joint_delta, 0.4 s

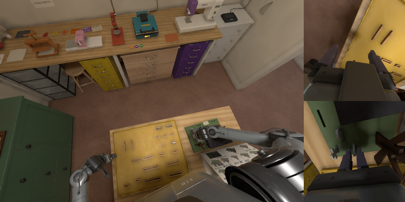R joints -14 56 -51 90 -21 -33 -2, 136 -371 65, 0 0 -100, -99 13 0, 18. L joints -25 19 3 103 -58 -67 65, 241 300 158, 0 0 -100, 7 -100 0, 93. Torso joints 723. Base. Head -23 69. Camera 211 -22 1050, 33 -14 -93, -39 -92 0

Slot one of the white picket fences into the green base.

R491535516571470471541510 L500500501500499500500500 B500500500
